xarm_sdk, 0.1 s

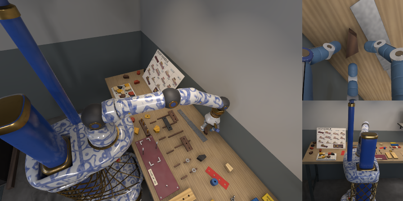R 692 -143 45, 0 0 -100, -53 85 0, 44, tips 0 -30 146, 26 15 147, -26 15 147. Base. Camera 109 -413 842, 32 60 -74, 90 -43 4
arm.set_servo_cartesian([692.2, -143.0, 44.6, 180.0, 0.1, -147.8])
arm.set_gripper_position(265)
arm.move_thumb(0.0, -30.2, 146.3)
arm.move_index(25.9, 15.2, 146.5)
arm.move_middle(-25.9, 15.3, 146.8)
base.move(0.0, 0.0, 0.0)

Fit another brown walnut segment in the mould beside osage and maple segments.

arm.set_servo_cartesian([692.3, -142.9, 39.3, 180.0, 0.1, -145.8])
arm.set_gripper_position(226)
arm.move_thumb(0.0, -26.2, 146.3)
arm.move_index(21.9, 12.2, 146.5)
arm.move_middle(-20.9, 12.3, 146.8)
base.move(0.2, -0.1, 0.0)
